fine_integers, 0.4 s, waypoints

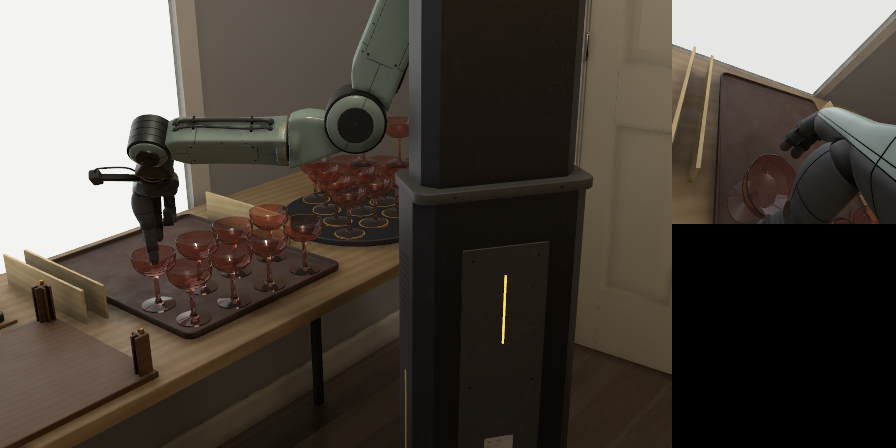R 321 493 913, 0 0 -100, 100 0 0, 94, tips 19 0 148, 30 112 150, 8 113 150, -13 49 79. Camera -1223 453 1509, 92 -19 -35, -21 -98 -3
32070,49276,91298,22221,22199,-55,9417,1932,-34,14832,3049,11242,14997,787,11346,15002,-1337,4864,7934

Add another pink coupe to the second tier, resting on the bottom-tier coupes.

32106,49307,89439,22217,22216,-30,8266,1929,600,14931,3048,10792,15014,784,10671,15002,-1337,4865,8021
